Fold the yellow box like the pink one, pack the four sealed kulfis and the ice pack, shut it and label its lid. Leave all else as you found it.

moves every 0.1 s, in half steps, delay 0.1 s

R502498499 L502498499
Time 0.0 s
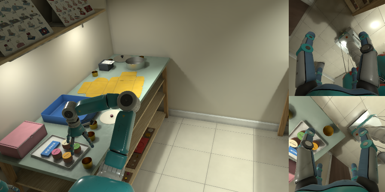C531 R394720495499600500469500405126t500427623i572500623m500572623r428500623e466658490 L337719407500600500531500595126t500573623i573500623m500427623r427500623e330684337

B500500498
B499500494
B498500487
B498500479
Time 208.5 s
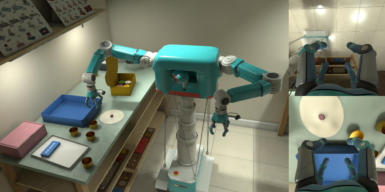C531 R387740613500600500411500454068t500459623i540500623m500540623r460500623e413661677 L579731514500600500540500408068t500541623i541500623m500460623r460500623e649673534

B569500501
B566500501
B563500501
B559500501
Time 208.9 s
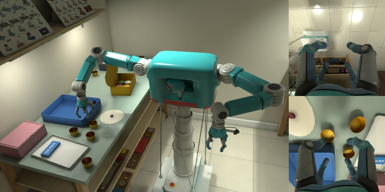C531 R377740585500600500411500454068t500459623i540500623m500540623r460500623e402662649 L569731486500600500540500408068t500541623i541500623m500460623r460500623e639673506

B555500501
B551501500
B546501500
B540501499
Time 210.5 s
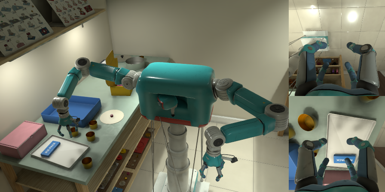C531 R362740544500600500411500454068t500459623i540500623m500540623r460500623e387662608 L554731445500600500540500408068t500541623i541500623m500460623r460500623e624673465

R410510503
R398512504
R395512503
R398512501499502503500
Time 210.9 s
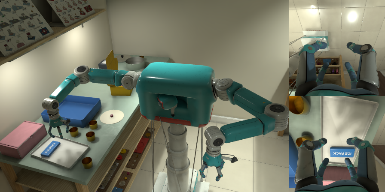C531 R345743545501600500411500454068t500459623i540500623m500540623r460500623e384676604 L554731445500600500540500408068t500541623i541500623m500460623r460500623e624673465

R417510501
R440506503
R469500503
R489498502
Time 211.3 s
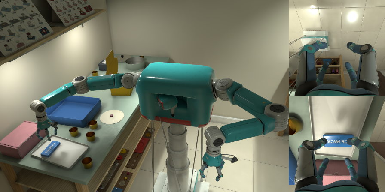C531 R327745545500600500411500455068t500459623i541500623m500540623r460500623e382686592 L554731445500600500540500408068t500541623i541500623m500460623r460500623e624673465

hold
R500496500500500500500
hold
R501498502
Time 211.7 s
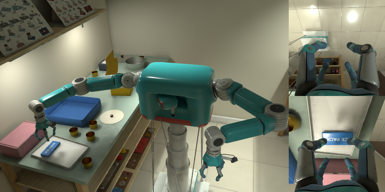C531 R326745545500600500411500455068t500459623i541500623m500540623r460500623e382687591 L554731445500600500540500408068t500541623i541500623m500460623r460500623e624673465

R501502502t500496500i504500500m500505500r496500500
R498518501t500488500i513500500m500513500r487500500
R496540498t500481500i519500500m500519500r480500500
R495560496i516500500r484500500
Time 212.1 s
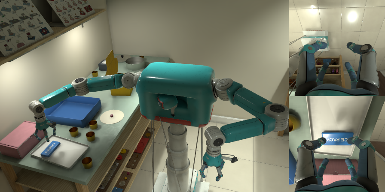C531 R326747545500600500411500455078t500454623i545500623m500545623r455500623e382688590 L554731445500600500540500408068t500541623i541500623m500460623r460500623e624673465

R496570498
R497570499
R498564501
R500552500m500501500
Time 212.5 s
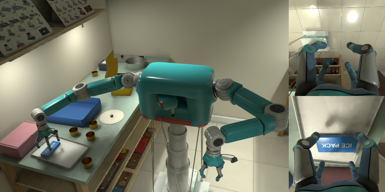C531 R325762545500600500411500455107t500440623i560500623m500560623r440500623e383695585 L554731445500600500540500408068t500541623i541500623m500460623r460500623e624673465

R500538500
R500518500
hold
hold
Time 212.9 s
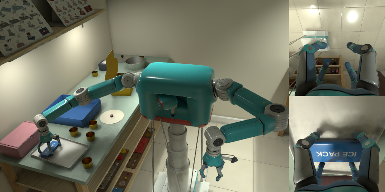C531 R325771544500600500411500455108t500439623i560500623m500560623r440500623e385700582 L554731445500600500540500408068t500541623i541500623m500460623r460500623e624673465

Rt500505500i496500500m500496500r504500500
Ri495500500m500495500r505500500
Ri495500500m500495500
Rt500502500i495500500m500495500r505500500
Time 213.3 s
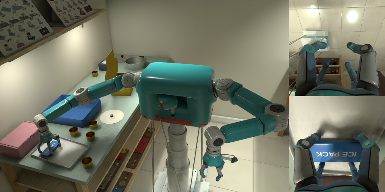C531 R325770544500600500411500455102t500443623i558500623m500558623r442500623e385700582 L554731445500600500540500408068t500541623i541500623m500460623r460500623e624673465

Ri495500500m500495500r505500500
Rt500502500i495500500m500495500r505500500
Rt500503500i495500500m500495500r505500500
Rt500504500i495500500m500495500r505500500
